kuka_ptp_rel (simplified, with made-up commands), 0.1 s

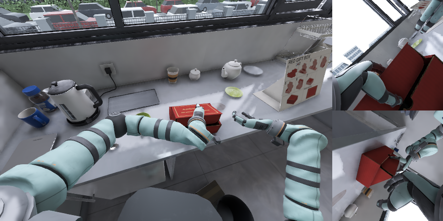R joints 13 24 20 110 112 -85 -103, 503 -275 983, 93 25 -28, -24 97 5, 32, tips 12 17 105, 18 62 105, 3 62 105. L joints 69 15 -72 105 38 -118 125, 483 -87 958, 47 -4 -88, -88 9 -47, 62, tips 13 -2 105, 17 -79 105, 3 -76 105. Torso joints 258. Base. Head 8 42. Camera 131 10 1383, 66 10 -75, 14 -99 -2

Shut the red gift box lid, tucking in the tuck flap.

L: PTP_REL {A1 0.48, A2 -0.43, A3 1.66, A4 -0.77, A5 4.40, A6 -0.38, A7 -0.73}
L: GRIP(49.0)
L: SET_thumb({thumb_x 0.1, thumb_y -1.0, thumb_z 0.1})
